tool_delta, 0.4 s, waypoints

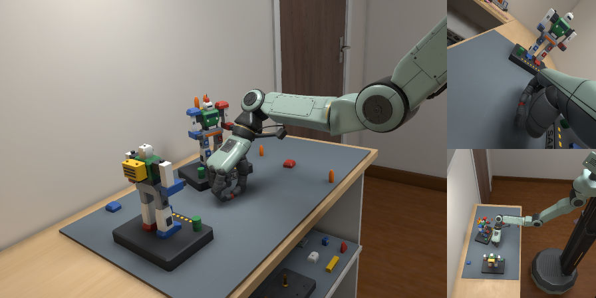R -23 468 844, -6 100 -4, -76 -7 -64, 0, tips 22 40 128, 25 66 130, 8 53 79, -13 49 71. Base. Camera 476, -3 36 93, 100 8 0

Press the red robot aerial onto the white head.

R501507424500500502499t501511495i501490494m500501497r500501497 B500500500
